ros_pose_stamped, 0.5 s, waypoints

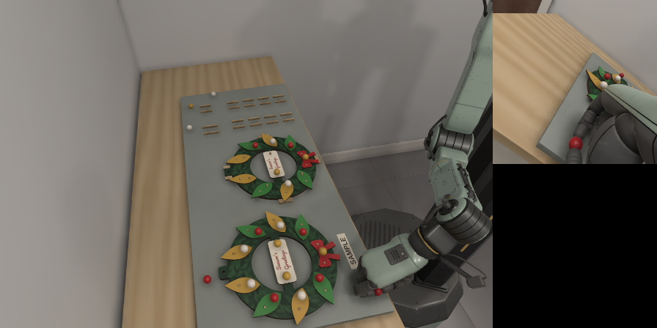R 238 523 871, 2 1 -100, 88 47 2, 5, tips 22 38 128, 24 72 129, 8 52 81, -13 49 72. Base. Camera 410 901 1636, 23 -65 -72, -95 -30 -3
pose: {position: {x: 0.2383, y: 0.5227, z: 0.8714}, orientation: {x: 0.514, y: 0.857, z: 0.010, w: 0.006}}
gripper: {position: 0.0049}
thumb: {thumb_x: 0.0221, thumb_y: 0.0378, thumb_z: 0.1277}
index: {index_x: 0.0241, index_y: 0.0721, index_z: 0.1294}
middle: {middle_x: 0.0083, middle_y: 0.0515, middle_z: 0.0813}
ring: {ring_x: -0.0134, ring_y: 0.0490, ring_z: 0.0722}
base: {forward: 0.0000, left: 0.0000, turn_left: 0.000}

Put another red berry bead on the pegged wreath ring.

pose: {position: {x: 0.2426, y: 0.5165, z: 0.9020}, orientation: {x: 0.515, y: 0.857, z: 0.010, w: 0.006}}
gripper: {position: 0.0000}
thumb: {thumb_x: 0.0229, thumb_y: 0.0410, thumb_z: 0.1268}
index: {index_x: 0.0251, index_y: 0.0681, index_z: 0.1286}
middle: {middle_x: 0.0083, middle_y: 0.0526, middle_z: 0.0763}
ring: {ring_x: -0.0134, ring_y: 0.0507, ring_z: 0.0677}
